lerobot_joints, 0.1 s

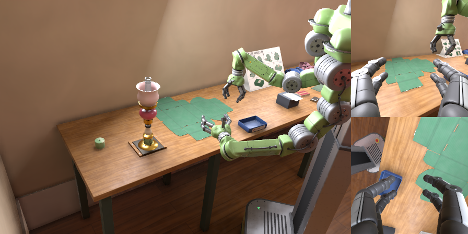R joints 6 -32 82 64 117 151 132, 434 -235 202, 0 1 -100, 94 -35 0, 59, tips 18 -38 146, 18 38 146, -18 38 146, -18 -38 146. L joints 18 -19 38 65 121 -100 26, 507 72 215, 42 -91 0, -91 -42 0, 100, tips 18 58 147, 18 -58 147, -18 -58 147, -18 58 147. Torso joints 779. Base. Camera 427 1330 972, 19 -84 -52, -97 -25 5
{"right_j1.pos": 6.0, "right_j2.pos": -31.8, "right_j3.pos": 81.9, "right_j4.pos": 64.0, "right_j5.pos": 117.2, "right_j6.pos": 151.5, "right_j7.pos": 131.8, "right_grip.pos": 47, "right_thumb_x.pos": 18.4, "right_thumb_y.pos": -37.7, "right_thumb_z.pos": 146.3, "right_index_x.pos": 18.4, "right_index_y.pos": 37.6, "right_index_z.pos": 146.2, "right_middle_x.pos": -18.4, "right_middle_y.pos": 37.6, "right_middle_z.pos": 146.2, "right_ring_x.pos": -18.4, "right_ring_y.pos": -37.6, "right_ring_z.pos": 146.2, "left_j1.pos": 17.9, "left_j2.pos": -18.6, "left_j3.pos": 38.3, "left_j4.pos": 65.0, "left_j5.pos": 121.3, "left_j6.pos": -99.8, "left_j7.pos": 25.6, "left_grip.pos": 79, "left_thumb_x.pos": 18.4, "left_thumb_y.pos": 58.3, "left_thumb_z.pos": 146.6, "left_index_x.pos": 18.4, "left_index_y.pos": -57.6, "left_index_z.pos": 146.7, "left_middle_x.pos": -18.4, "left_middle_y.pos": -57.7, "left_middle_z.pos": 146.7, "left_ring_x.pos": -18.4, "left_ring_y.pos": 57.6, "left_ring_z.pos": 146.7, "t1.pos": 778.6, "forward.pos": 0.0, "left.pos": 0.0, "turn_left.pos": 0.0}

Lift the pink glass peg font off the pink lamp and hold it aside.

{"right_j1.pos": 5.9, "right_j2.pos": -31.7, "right_j3.pos": 81.9, "right_j4.pos": 63.9, "right_j5.pos": 117.1, "right_j6.pos": 151.5, "right_j7.pos": 131.8, "right_grip.pos": 47, "right_thumb_x.pos": 18.4, "right_thumb_y.pos": -38.0, "right_thumb_z.pos": 146.3, "right_index_x.pos": 18.4, "right_index_y.pos": 38.0, "right_index_z.pos": 146.2, "right_middle_x.pos": -18.4, "right_middle_y.pos": 38.0, "right_middle_z.pos": 146.2, "right_ring_x.pos": -18.4, "right_ring_y.pos": -38.0, "right_ring_z.pos": 146.2, "left_j1.pos": 18.0, "left_j2.pos": -18.4, "left_j3.pos": 38.2, "left_j4.pos": 64.9, "left_j5.pos": 121.3, "left_j6.pos": -99.9, "left_j7.pos": 25.6, "left_grip.pos": 79, "left_thumb_x.pos": 18.4, "left_thumb_y.pos": 58.4, "left_thumb_z.pos": 146.5, "left_index_x.pos": 18.4, "left_index_y.pos": -58.0, "left_index_z.pos": 146.7, "left_middle_x.pos": -18.4, "left_middle_y.pos": -58.0, "left_middle_z.pos": 146.7, "left_ring_x.pos": -18.4, "left_ring_y.pos": 58.0, "left_ring_z.pos": 146.7, "t1.pos": 778.6, "forward.pos": 32.4, "left.pos": 47.0, "turn_left.pos": -2.1}
